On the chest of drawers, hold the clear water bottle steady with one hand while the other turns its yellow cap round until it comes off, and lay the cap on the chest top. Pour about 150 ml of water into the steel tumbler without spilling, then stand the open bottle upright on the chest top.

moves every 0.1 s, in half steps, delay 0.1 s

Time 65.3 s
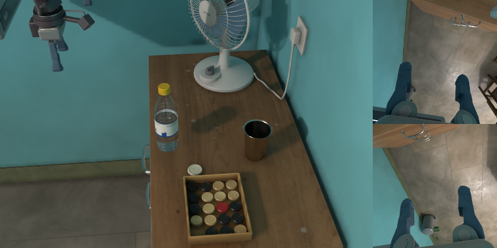C542 R422641464500600500507500400072e379560503 L427637537500600500507500400072e395571586

hold
B503498498
B510493491
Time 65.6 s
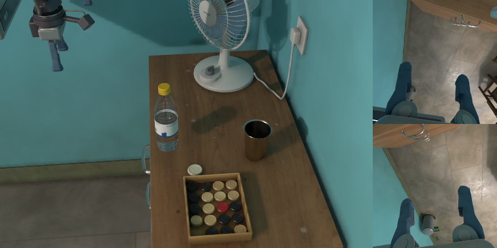C542 R422641464500600500507500400072e379560503 L427637536500600500506500400072e396571586

B519486483
B529479474
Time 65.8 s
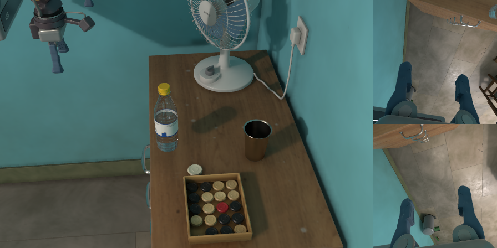C542 R424641460500600500505500400072e382560500 L431637532500600500504500400072e400571582

B537472467
B544467460
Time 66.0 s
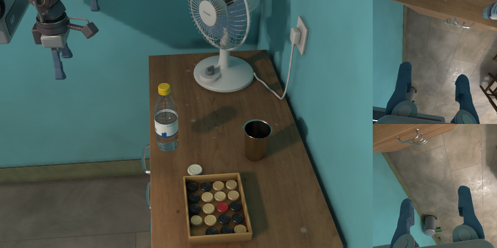C542 R428641452500600500500500400072e388560493 L438637524500600500499500400072e410571575

B548463456
B551460453
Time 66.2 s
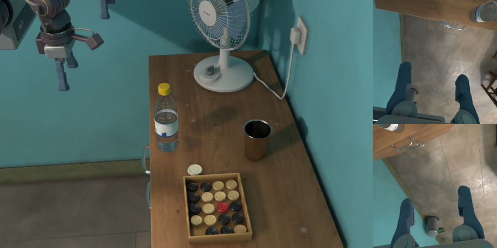C542 R434641437500600500492500400072e395560484 L450637507500600500491500400072e423571564

B553459451
B553459451
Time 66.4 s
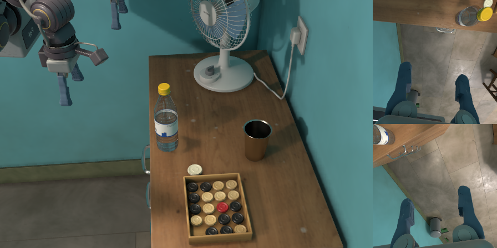C542 R438641423500600500485500401072e403560473 L459637492500600500484500401072e436571551

B551461453
B547464457
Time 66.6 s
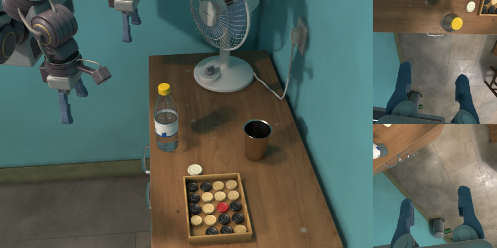C542 R441641409500600500478500402072e409560462 L467637477500600500477500403072e448571537

B541469462
B534474469
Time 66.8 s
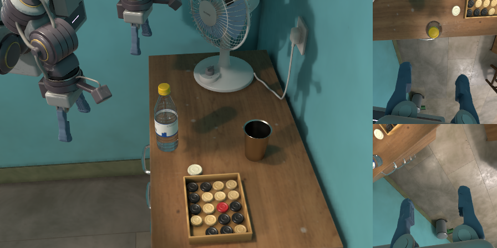C542 R442641401500600500474500403072e414560452 L471637468500600500473500404072e457571525

B526480477
B517487485
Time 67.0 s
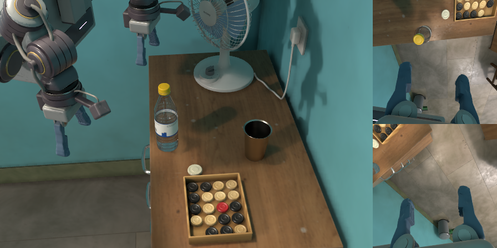C542 R443641392500600500470500405072e417560445 L475637458500600500469500405072e463571517

B508495493
hold
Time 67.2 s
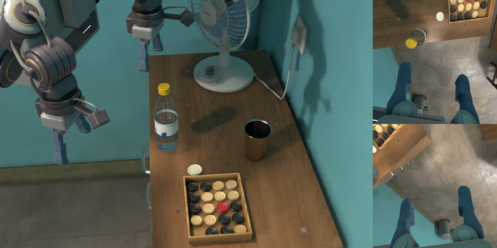C542 R443641391500600500469500405072e418560443 L476637456500600500468500405072e465571514

hold
hold
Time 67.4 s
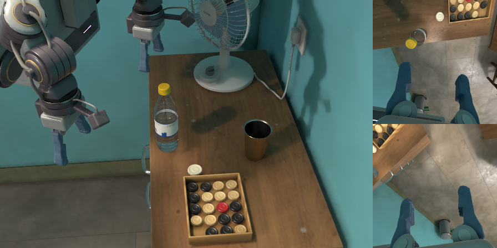C542 R443641392500600500469500405072e418560444 L476637457500600500468500405072e465571514

hold
R512508505502496495500 L502502504500512500500
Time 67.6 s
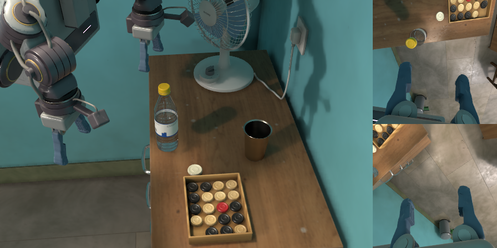C542 R443641392500600500469500405072e418560444 L476637457500600500468500405072e465571514

R526520511503490489500 L502504508500528500500
R546534518505484484500 L503508514500548500500
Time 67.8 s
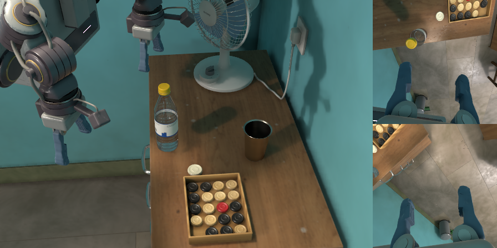C542 R445642392503600501471501404072e418560443 L476638457500600500463500407072e465571515

R560544522506480477500 L506512520500564500500
R570552528507476471500 L508514523500576500500
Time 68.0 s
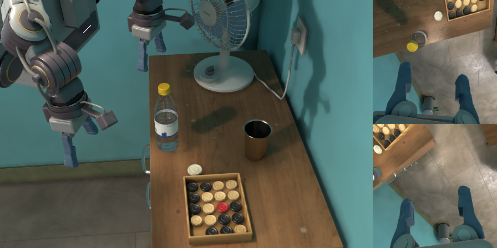C542 R449646394508600503477504403072e420560441 L476638458500600500448500414072e465570516

R575558534510472467500 L507514526500584500500
R576562541509470466500 L508516527500588500500
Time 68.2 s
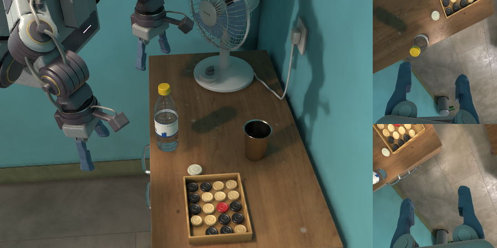C542 R457652397518598507487509401072e422560437 L477640461500600500425500433072e465569518

R575564546509470466500 L508516527500590500500
R570566551509470466500 L508516527500590500500
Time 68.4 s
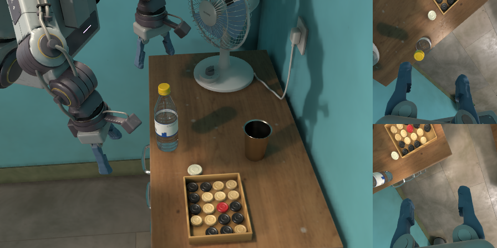C542 R463657401526596511496513401072e425562433 L478641463500600500411500455072e465568520

R566566555509470466500 L508516527500590500500
R560568561511470465500 L508516527500590500500
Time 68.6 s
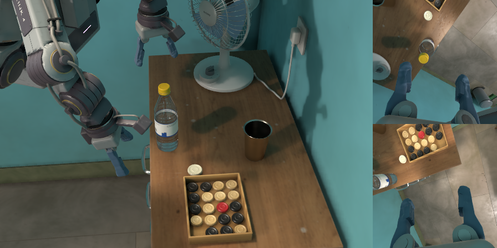C542 R467661404532594515504515401072e428564428 L478642465500600500404500473072e464567522

R553568565511472465500 L508516527500592500500
R545566571511472465500 L507518526500592500500e497494515
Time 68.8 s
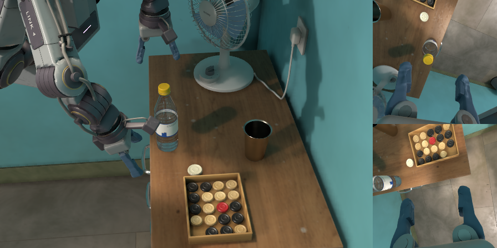C542 R473668411541588522516517403072e433567424 L479644468500600500400500505072e463566524

R538564575509470466500 L507518526500592500500e498496513
R530562581508470464500 L506520524500590500500
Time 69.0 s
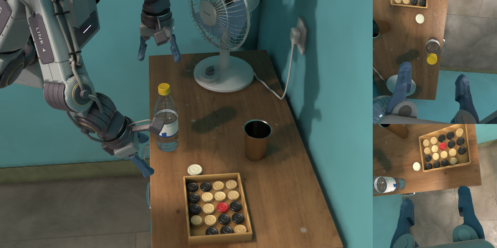C542 R476674417547584528526518405072e437571419 L480646470500600500405500531072e463566525

R521560586508470464500 L508520523500590500500
R512558589511470465500 L507522521500590500500
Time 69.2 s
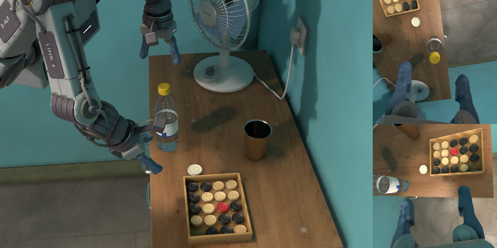C542 R478677422551579533533517407072e441577415 L480647471500600500413500549072e463565526

R504554591511470465500 L506524520500590500500
R497550595511468465500 L505528518500590500500
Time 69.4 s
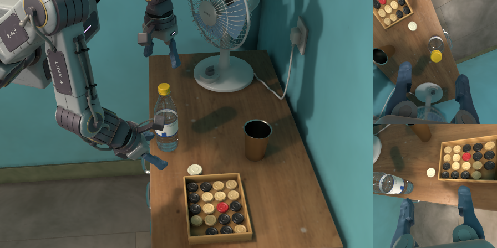C542 R479682430555573540543516411072e445584410 L481649473500600500428500569072e462565526

R491544598511470465500e544608456 L504528516500590500500
R486538601511470465500 L503530510500592500500
